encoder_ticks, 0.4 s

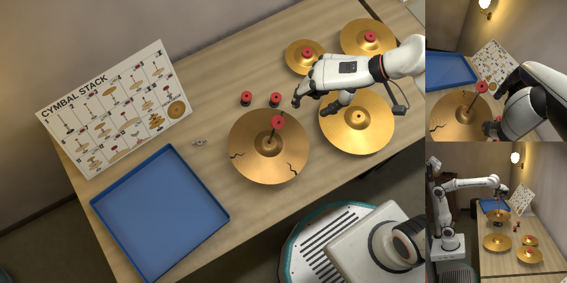R joints 10 -13 96 18 88 -81, 505 104 330, 4 23 -97, 71 67 19, 34, tips 21 28 177, 21 105 178, 8 62 106, -14 57 93, -30 55 85. Torso joints 341. Camera 253 585 1335, 29 -20 -94, -55 -83 0
2160,1897,3141,2248,3054,1129,34,21,28,177,21,105,178,8,62,106,-14,57,93,-30,55,85,341

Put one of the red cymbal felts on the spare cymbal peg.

2096,1900,3106,2250,3050,1004,34,21,28,177,21,105,178,8,62,106,-14,57,93,-30,55,84,341
